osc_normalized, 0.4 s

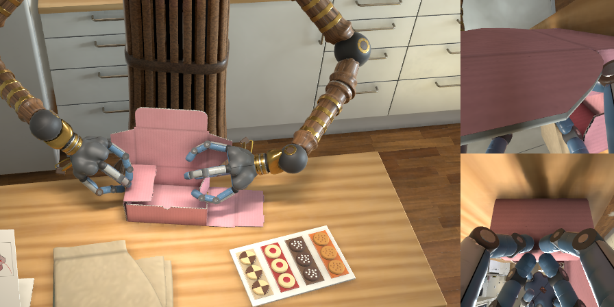R 582 -76 946, -1 69 -73, -72 50 48, 16, tips 0 -20 177, 18 -1 175, 0 16 176, -16 0 176. L 563 124 974, 4 -95 -30, -67 20 -71, 78, tips 0 49 179, 49 0 179, -1 -49 179, -49 0 179. Base. Camera 1837 225 2365, -70 0 -71, -5 100 5

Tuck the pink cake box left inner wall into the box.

[0.001, 0.025, 0.004, -0.398, -0.013, -0.002, 0.87, 0.000, 0.008, 0.000, -0.014, 0.002, -0.001, -0.003, -0.012, -0.008, 0.010, -0.002, -0.007, 0.000, 0.000, 0.000, 0.000, 0.000, 0.000, 0.18, 0.000, 0.000, 0.000, 0.000, 0.000, 0.000, 0.000, 0.000, 0.000, 0.000, 0.000, 0.000, 0.000, 0.000, 0.000]
